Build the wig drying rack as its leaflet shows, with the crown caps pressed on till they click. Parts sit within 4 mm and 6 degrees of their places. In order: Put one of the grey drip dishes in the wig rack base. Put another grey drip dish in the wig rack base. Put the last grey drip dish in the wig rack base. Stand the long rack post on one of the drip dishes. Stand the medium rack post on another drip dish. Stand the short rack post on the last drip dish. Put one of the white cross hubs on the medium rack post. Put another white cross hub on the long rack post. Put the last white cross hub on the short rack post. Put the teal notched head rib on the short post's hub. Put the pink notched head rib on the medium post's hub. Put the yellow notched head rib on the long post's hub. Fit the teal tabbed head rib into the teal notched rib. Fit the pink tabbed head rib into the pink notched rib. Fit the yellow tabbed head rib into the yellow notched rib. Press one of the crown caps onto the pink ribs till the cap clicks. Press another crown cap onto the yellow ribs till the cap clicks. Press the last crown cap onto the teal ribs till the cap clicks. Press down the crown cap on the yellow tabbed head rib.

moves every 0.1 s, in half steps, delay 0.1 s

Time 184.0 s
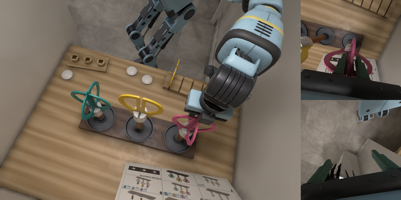C568 R422609540501600500545499411110e446573611 L543637297500600500597501476026e577580367

hold
L500476500499500498505
L500450500
L500426504500500500500
L499418513503500501500
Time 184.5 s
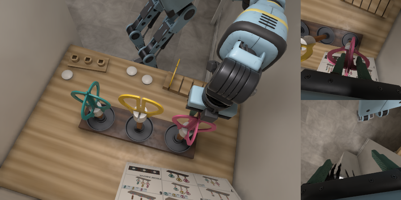C568 R422609540501600500545499411110e446573611 L543628298500600500597500476031e576578368

L498452550508502499500
L498498587514504497500
L498528604517504495500
L498540604517504495500
L496550600516504496500e532486543
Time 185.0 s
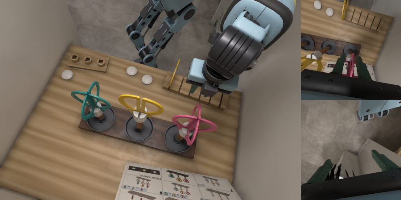C568 R423609540501600500545499411110e446573611 L543628321504599512596500472031e584573377

L496554598516504496500
L496558598517504495500
L496558598518504497500
L497558596516502498500
L497558596516502496500
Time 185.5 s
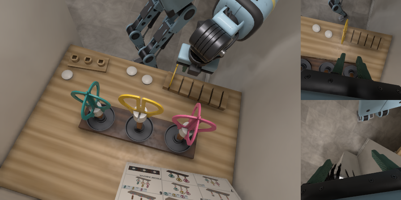C568 R422609540501600500545499411110e446573611 L542641345508597525595500470031e590571386

L496558594515504494500
L495558592516504496500
L497554585514504497500
L498552576512504497500
L497548553507502497500
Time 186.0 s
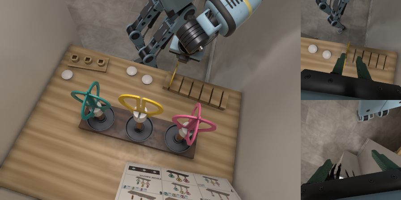C568 R423609540501600500545499411110e446573611 L541658371513592537594500466031e591570388

L499542526506500498500
L499526509
hold
hold
hold
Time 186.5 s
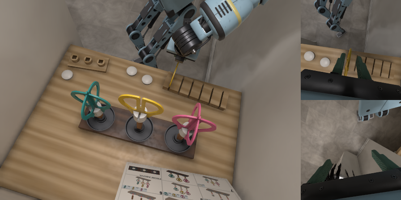C568 R423609540501600500545499411110e446573611 L541663373514591539594500466031e590572385

L500520500
L500542500e496518480
L502556499500502500500e493526472
L500562500
L500556500
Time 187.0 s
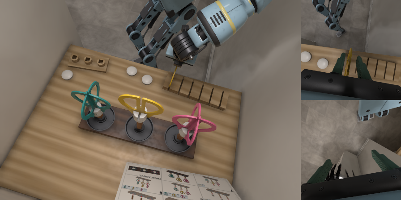C568 R423609540501600500545499411110e446573611 L541675373514591539594500465031e588576380

L500544500
L500524500
hold
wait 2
L500500500500500500469
hold
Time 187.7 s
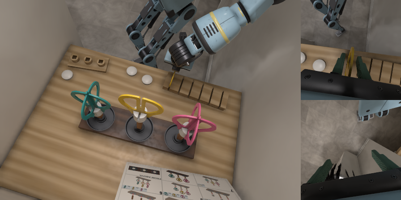C568 R422609540501600500545499411110e446573611 L541679373514591538594500465031e587579376

hold
hold
hold
hold
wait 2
L500476500
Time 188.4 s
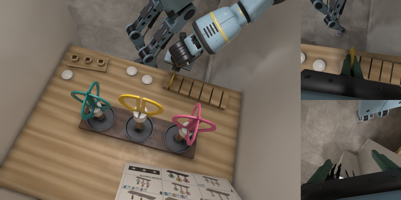C568 R422609540501600500545499411110e446573611 L541680373514591539594500465005e587579376

L499448496500502500500
L493424483498518501500
L486414469500536500500e504492509
L481414456502552499500e496506489
L475416443502564499500e485512474
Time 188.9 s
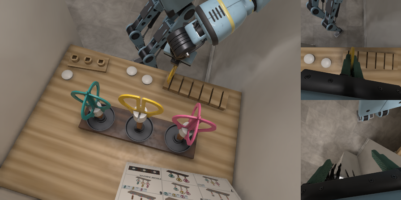C568 R423609540501600500545499411110e446573611 L539660366523591534583500444005e588575380

L474418439500568500500e479514468
L471418438499570498500e476512466
L471418438499570498500e466490473
L473420437499570498500e457462485
L471420436500568500500e454442499
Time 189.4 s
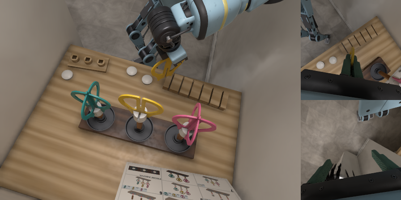C568 R422609540500600500545500411110e446573611 L531636348539591511526500404005e580573373

L469422437500568500500e452434510
L469422437498570501500e455436518
L467420438498570501500e469458510
L467422438498568501500e481486497
L469424437500568500500e482484503
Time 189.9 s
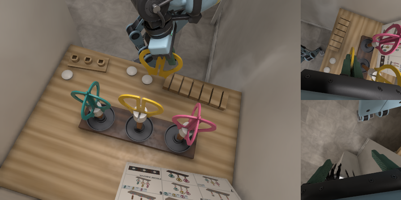C568 R422610540501600500545499411110e446573611 L522614331537592485463500407005e570561375

L468424435499570498500e478476509
L465422439497568499500e482484503
L463422439498568501500e487496494
L465424439498568501500e487502490
L465430439500568500500e484504487
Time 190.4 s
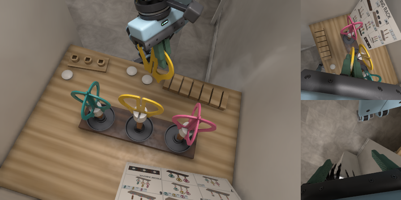C568 R423609540501600500545499411110e446573611 L512593314521591466415500448005e565558374

L463434439500570500500e479504485
L462444442497570499500
L463458444497568499500
L465480445498566501500
L467502449498560501500
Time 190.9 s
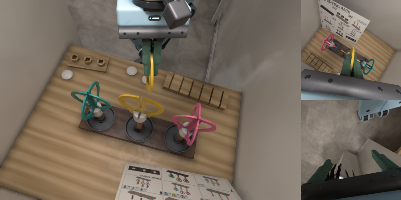C568 R422610540501600500545499411110e446573611 L503582300499592460400500503005e558560369

L477520464498542501500
L486528482500524500500
L493520494500510500500
hold
hold
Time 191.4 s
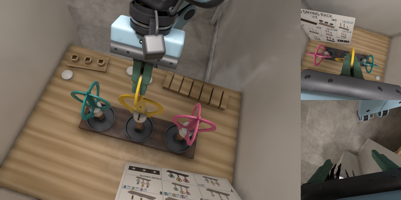C568 R422609540501600500545499411110e446573611 L499587295490591461403500524005e558565365

hold
L501518497
L501536497
L501550497
L500554500
L500554500
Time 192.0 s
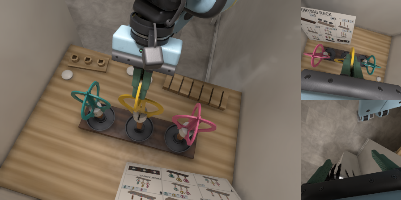C568 R423609540501600500545499411110e446573611 L499595294490591461403500524005e561571363

L500554500
L500550500
L500540500
L500520500
hold
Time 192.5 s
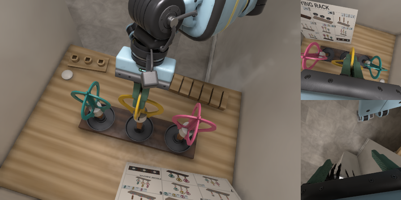C568 R423609540501600500545499411110e446573611 L499608294490591461403500524005e565578361

hold
L500500500
hold
L500502500
L500506500
L500510500
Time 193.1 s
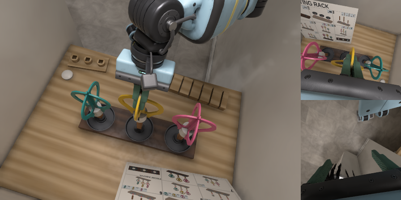C568 R422609540501600500545499411110e446573611 L499609294490591461403500524005e565578360

L500512500
L500512500
L500512500
L500510500
L500510500
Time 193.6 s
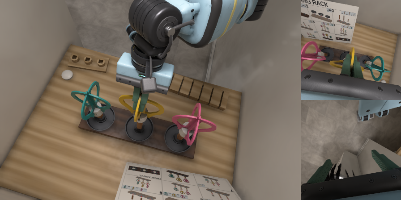C568 R422609540501600500545499411110e446573611 L499612294490591461403500524005e565580360

L500510500
L500512500
L500510500
L500510500
L500512500
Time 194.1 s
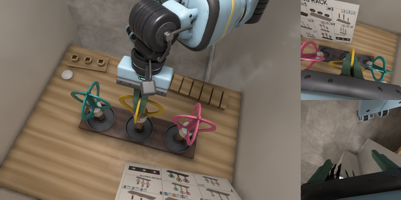C568 R422609540501600500545499411110e446573611 L499615294490591460403500524005e566582359

L500512500
L500510500
L500510500
L501512502
L502512499
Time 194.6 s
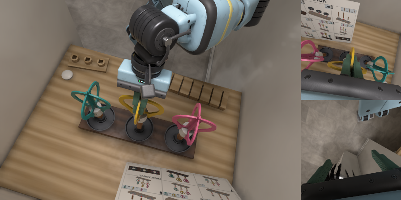C568 R422609540501600500545499411110e446573611 L499618294490591461403500524005e567584359

L502510499
L500510500
L498512501
L500512500
L500510500
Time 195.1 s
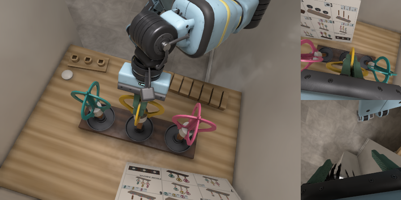C568 R422609540501600500545499411110e446573611 L499621294490591461403500524005e567585359

L500510500
L500510500
L500512500
L500512500
L500512500
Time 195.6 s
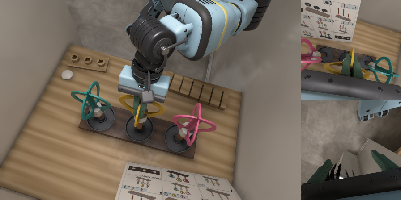C568 R422609540501600500545499411110e446573611 L499624294490591461403500524005e568586359

L500510500
L500510500
L500510500
L500508500
L503508501
